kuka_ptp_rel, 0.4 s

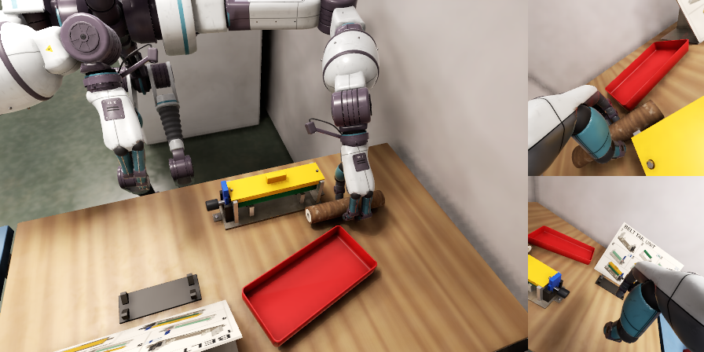R joints 132 28 -77 118 65 -99 83, 665 58 202, 1 0 -100, 100 6 1, 38, tips 22 18 153, 21 98 155, 8 55 92. L joints -34 101 65 103 73 -51 33, 755 528 40, 1 0 -100, -100 -5 -1, 37, tips 21 -27 153, 30 -85 154, 6 -85 155. Torso joints 289. Base. Camera 1180 176 717, -63 19 -75, 25 97 3

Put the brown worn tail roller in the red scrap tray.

R: PTP_REL {A1 -0.04, A2 -0.05, A3 -0.05, A4 -0.15, A5 -0.03, A6 0.06, A7 -0.09}
R: GRIP(38.3)
L: PTP_REL {A1 1.94, A2 5.08, A3 1.32, A4 -0.32, A5 -3.80, A6 -3.37, A7 9.47}
L: GRIP(22.4)
